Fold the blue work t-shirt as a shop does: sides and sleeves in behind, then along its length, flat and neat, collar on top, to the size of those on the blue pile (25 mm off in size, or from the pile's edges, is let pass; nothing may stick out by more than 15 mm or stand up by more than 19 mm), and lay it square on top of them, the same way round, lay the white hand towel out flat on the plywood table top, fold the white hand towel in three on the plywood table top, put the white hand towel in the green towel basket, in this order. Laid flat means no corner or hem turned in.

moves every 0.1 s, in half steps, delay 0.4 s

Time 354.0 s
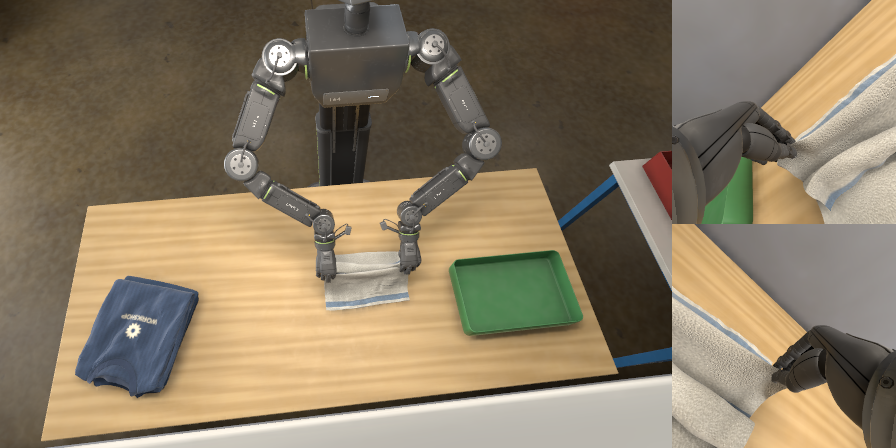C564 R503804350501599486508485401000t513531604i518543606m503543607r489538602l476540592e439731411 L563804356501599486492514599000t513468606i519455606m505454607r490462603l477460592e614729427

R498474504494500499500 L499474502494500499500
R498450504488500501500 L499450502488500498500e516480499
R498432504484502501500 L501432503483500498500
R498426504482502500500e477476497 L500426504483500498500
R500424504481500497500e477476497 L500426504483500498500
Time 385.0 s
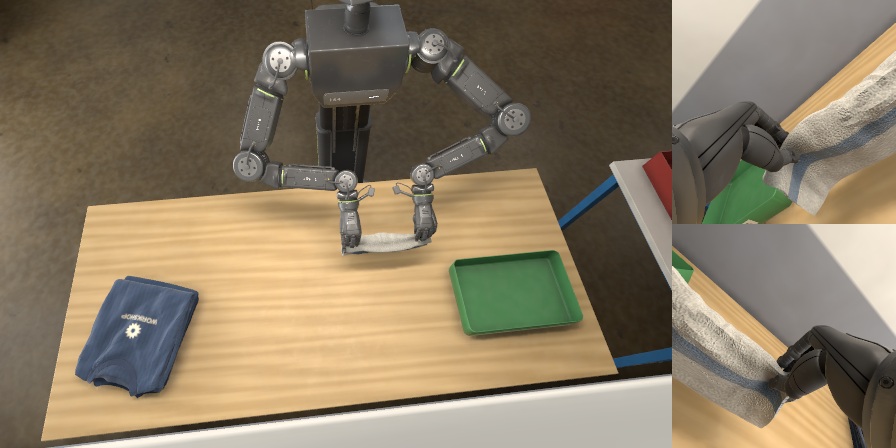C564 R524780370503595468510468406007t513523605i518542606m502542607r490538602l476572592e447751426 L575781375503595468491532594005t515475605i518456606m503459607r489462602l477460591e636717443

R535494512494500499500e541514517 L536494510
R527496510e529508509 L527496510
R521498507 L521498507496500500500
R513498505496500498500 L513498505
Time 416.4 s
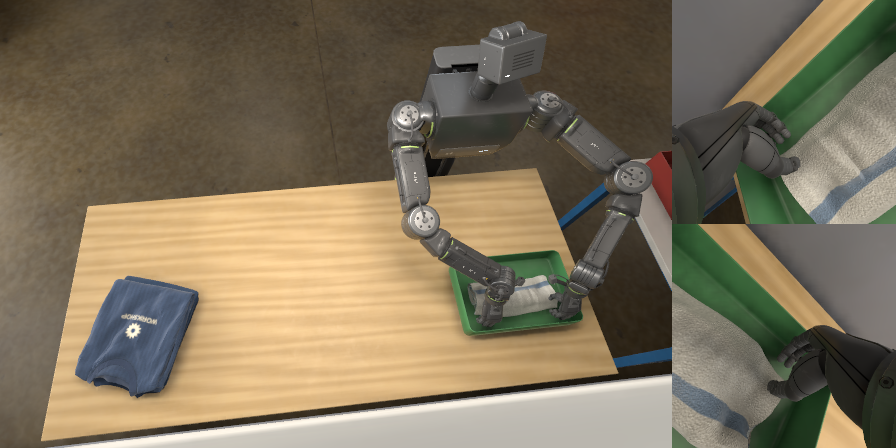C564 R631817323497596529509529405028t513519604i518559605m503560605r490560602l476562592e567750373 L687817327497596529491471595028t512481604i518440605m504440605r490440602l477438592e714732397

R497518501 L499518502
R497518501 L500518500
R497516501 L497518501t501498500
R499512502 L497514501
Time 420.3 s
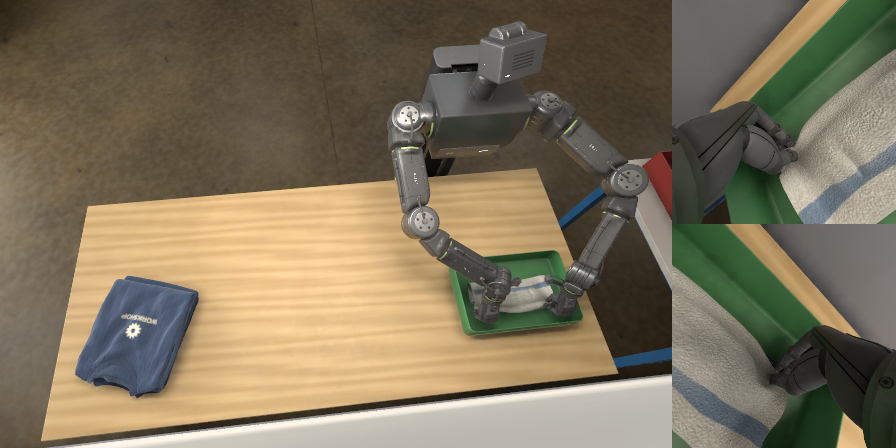C564 R631823324497596529509529405003t513527605i518541605m504543607r489538602l477539592e568753374 L687822329497596529491471595000t514473604i518460605m503462605r489462602l477460592e714735397

R498492504 L496492503498500499500
R498484504497500501500 L498484504496500498500i496522487
R496476503496500500500 L497478505496500500500
R495472504494500499500 L497474505494500499500
R497466505489500499500e482480491 L498468508491500500500e513478509
R496460507487500500500 L498460508488500498500
R498454508483500498500 L497454510485500499500
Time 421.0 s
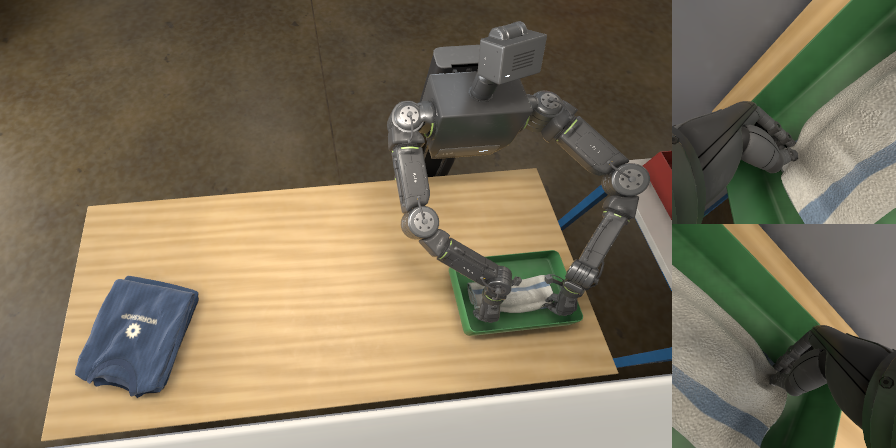C564 R631821324497596528509528404003t513527605i518541605m504543607r489538602l477539592e567752373 L687820329497596528491472596000t514472604i518460605m503462605r489462602l477460592e715733398

R496450507483500498500 L499450511483500498500
R495450509483500498500 L496450512482500500500
R496450507483500498500 L499448511482500500500
R496450507483500498500 L499450511482500500500
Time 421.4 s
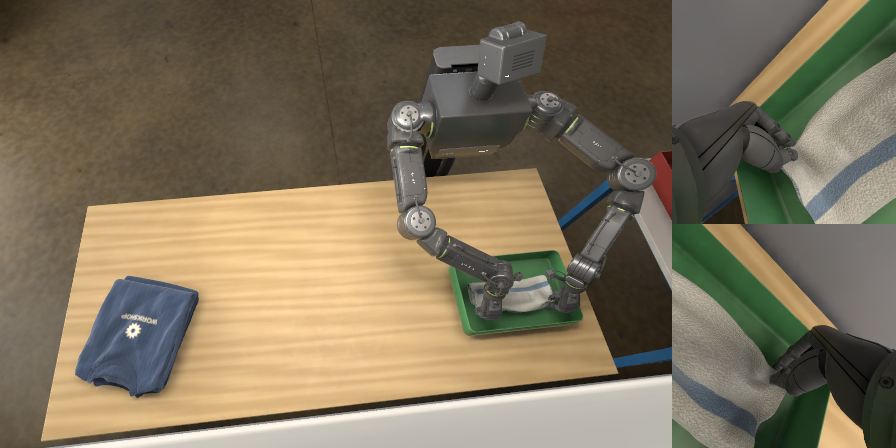C564 R631814325498598519509520402003t513527605i518541605m504544607r489538602l477539592e563749372 L687814330498598520491479597000t514472604i518459605m503462605r489462602l477460592e719729401

R498450508483500498500 L497450510483500498500
R498450508480500499500 L497452510481500497500
R498450508479500498500e486464493 L498450508479500498500
R497450505479500498500e491456491 L499450506479500498500
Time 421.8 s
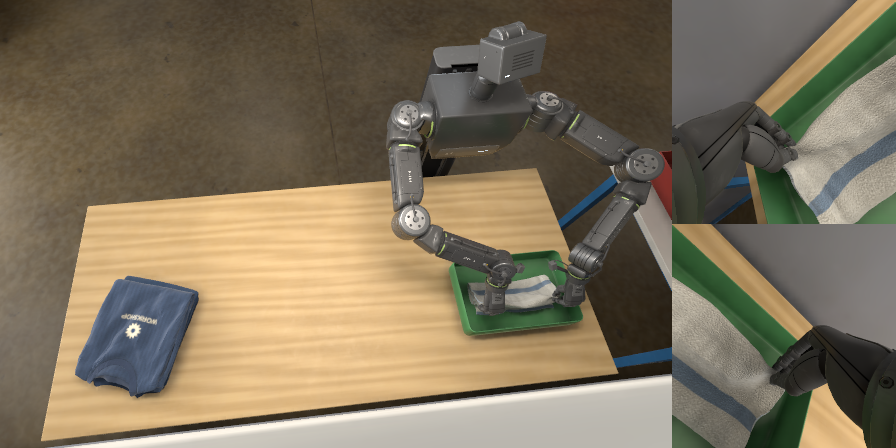C564 R631805325499600510509510401003t513527604i518541605m504544607r489538602l477539592e558745371 L687805331498600510491490599000t514472604i518459605m503462605r489462602l477460592e723726406

R495450504479500498500e494446490 L499450506479500498500
R497450505479500498500e496442491 L497452505479500498500
R495450504479500498500e495442493 L498450504479500498500
R495450504479500498500e501440494 L498450504477500497500e512494520
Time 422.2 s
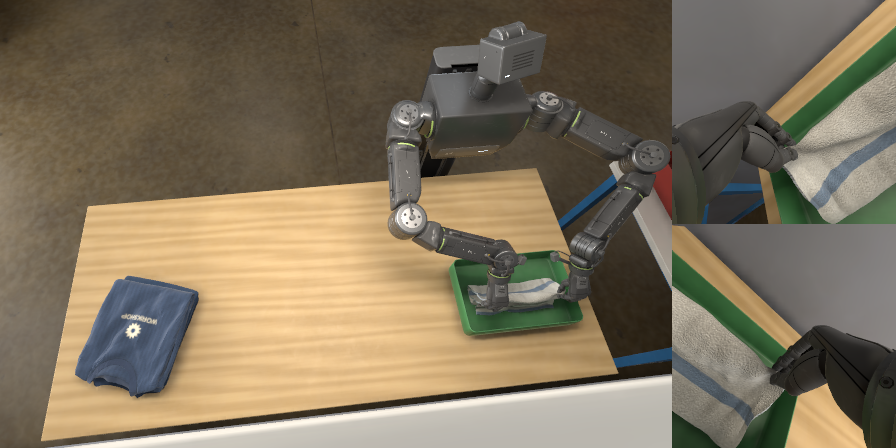C564 R631798326500600499510499400003t513528604i518542605m504544607r489538602l477539592e555740369 L687798331500600499491501600000t514471604i518459605m503462605r489462602l477460592e727725411

R495452504479500498500e502440496 L500452504479500498500
R498464504483500498500e504454500 L497464505483500498500
R498480504e503476499 L498478504
L496490503496500500500
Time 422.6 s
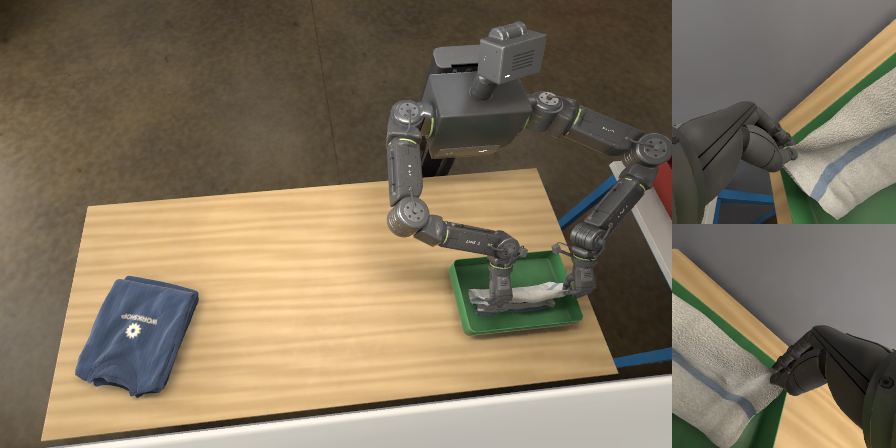C564 R631790326501599486509486401003t513528604i518542606m504544607r489538602l477539592e554731368 L687790331501599487491513599000t514471604i518459605m503462605r489462602l477460592e730724416

hold
R497498501
L499498502
hold
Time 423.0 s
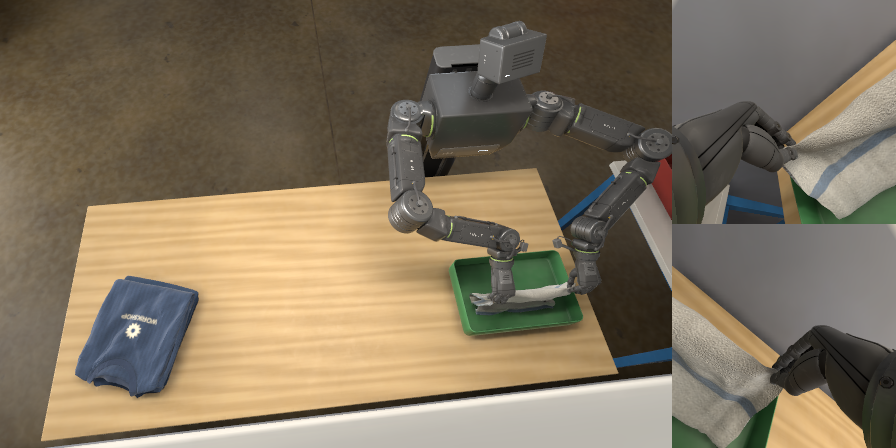C564 R631786326502598479509479403003t513528604i518542606m504544607r489538602l477539592e555725368 L687786331502598480491520597000t514471604i518459605m503462605r489462602l477460592e731723418

hold
hold
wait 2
R496494503 L496494503498500499500
R496474503489500499500e502472501 L499476502489500499500
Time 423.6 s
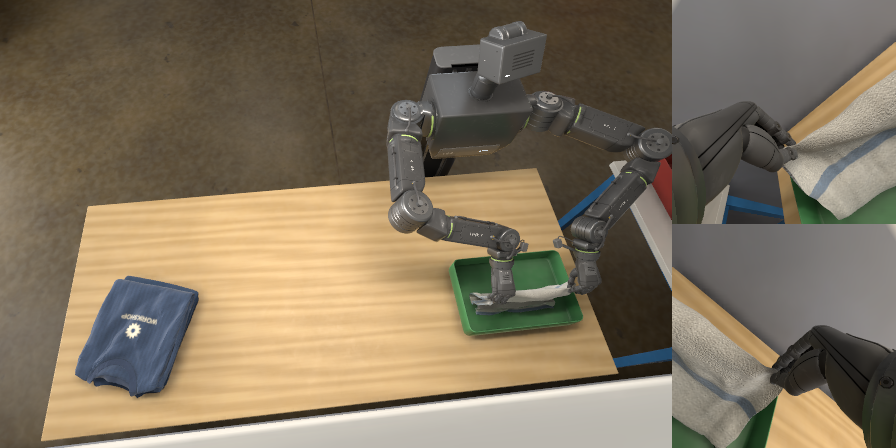C564 R631786326502598479509479403003t513528604i518542606m504544607r489538602l477539592e555725368 L687786331502598479491521597000t514471604i518459605m503462605r489462602l477460592e731723418

R496452503479498498500e504452502 L499452502479500498500
R496434503472496497500e503442504 L499434502472500497500
R496426503470496497500e503436506 L498426504470500497500
R496426500468496497500e501444507 L499426502468500497500
R496426500468496497500e498452508 L497428501468500497500
R496432500471496496500e500454509 L497432501470500497500
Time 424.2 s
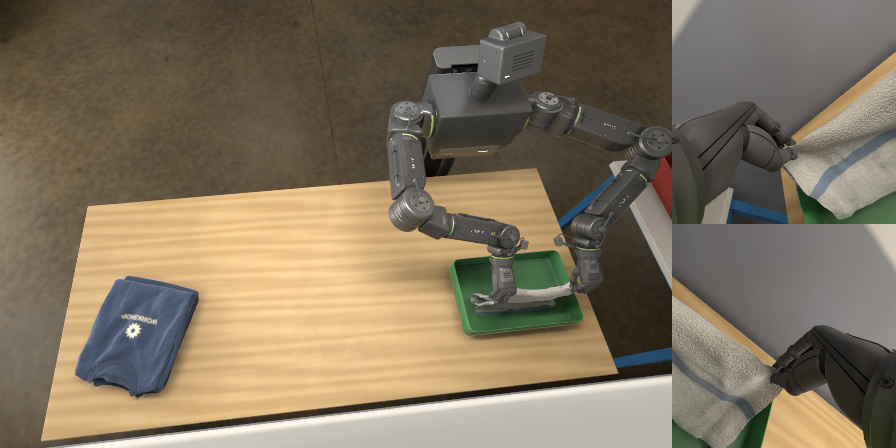C564 R630780326503595470510470405003t514528604i518543606m504545608r489538602l477539592e555718368 L688780331502596471491530595000t514471604i518459605m503462605r489462602l477460592e733723421

R497436501475496496500e505448512 L499436502474500498500
R497438501477498497500e503454511 L499438502476500499500
R497440501477498497500e500464509 L499440502479500498500
R496440500477498497500e495470509 L500440500479500498500
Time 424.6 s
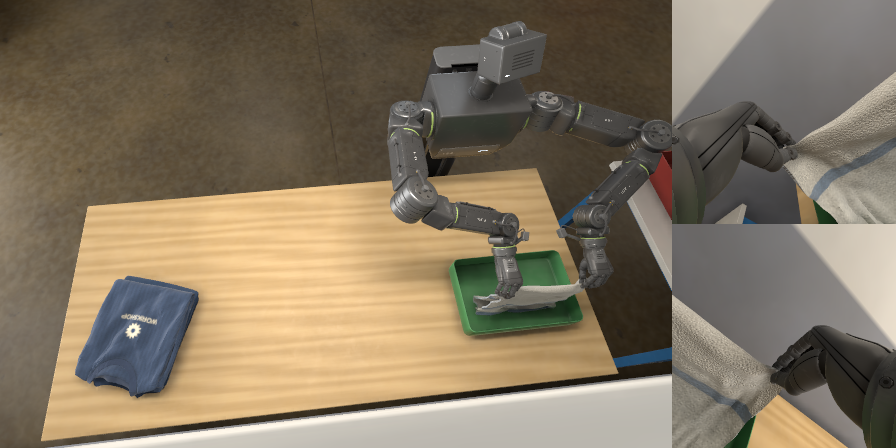C564 R630767325506588454511453412002t514529604i518543606m504545608r489538602l477539592e554709370 L688767330504589454491546588000t514471604i518458605m503462605r489462602l477460592e735723425

R496442500477496497500 L498440499477500497500t504465480
R496442500477496497500 L497440501477500497500
R495444502479496498500m501483490 L497444501479500498500
R496450500481498497500e498478508 L499450502480500499500
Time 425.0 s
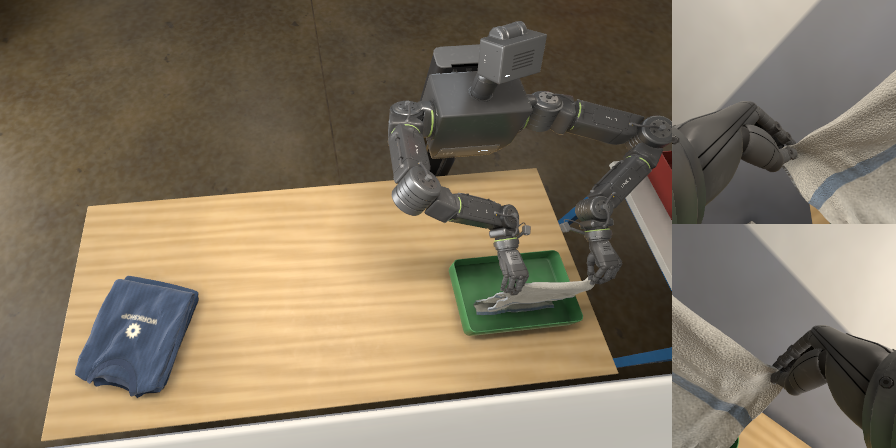C564 R630757324509581443512442419002t514529604i518544606m504545608r489538602l477539592e555702371 L688757330505582443492557581000t514471604i518458605m503462605r489462602l477460592e736722428

R497460501486498497500t505537479m501483490e498478508 L497460501485500499500
R497466501488498498500e502478508 L497466501488500498500
R497470501490498497500e502480508 L497468501489500499500
R497470501490498497500e502480508 L497470501489500499500
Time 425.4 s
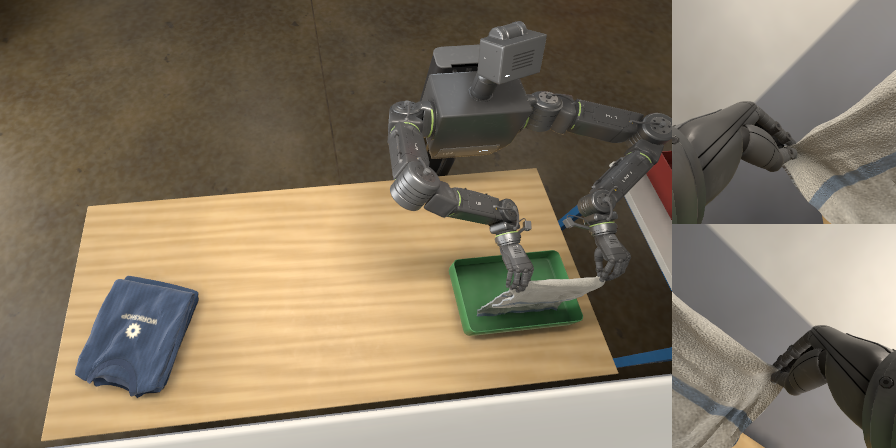C564 R630748324511574433512432427002t513530604i518544606m502545608r489538602l477539592e553698373 L688748329506574433493567574000t514470604i518458606m503462606r489462602l477460592e736722430

R497472501490498497500e502482508 L497472501489500499500
R496478503 L499478502
hold
hold
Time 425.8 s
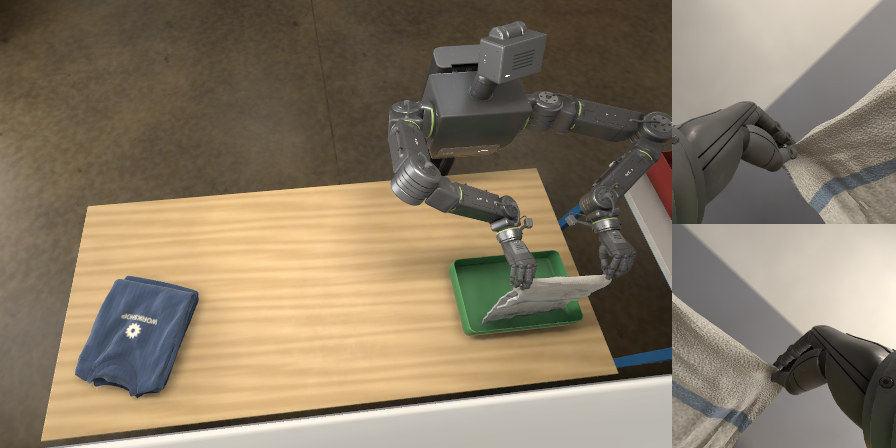C564 R630742323513569429512428432002t514530604i518545606m503545608r489538602l477539592e553695374 L688742329507569428493572569000t514470604i518458606m503462606r489462602l477460592e737721431

hold
hold
hold
L496498503
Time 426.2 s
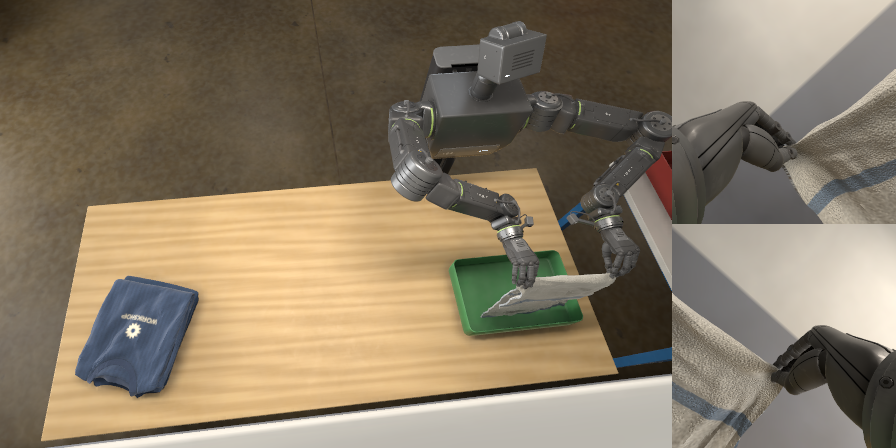C564 R630740323514567427512426434002t514530604i518545606m503545608r489538602l477539592e553693375 L688740329507567426493574567000t514470604i518458606m503462606r489462602l477460592e737721431

hold
hold
hold
hold
